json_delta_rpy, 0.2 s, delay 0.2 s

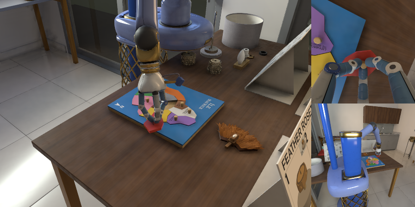R 354 -518 85, 31 -22 -92, -15 -97 18, 8, tips 0 -11 146, 12 6 146, -10 6 146. Base. Camera 758 -1016 602, -51 63 -58, 78 63 0

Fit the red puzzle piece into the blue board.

{"arm": {"position": {"x": -13.0, "y": 26.7, "z": -0.3}, "rotation": {"roll": 0.4, "pitch": 0.8, "yaw": -11.5}, "grip": 0.00}}
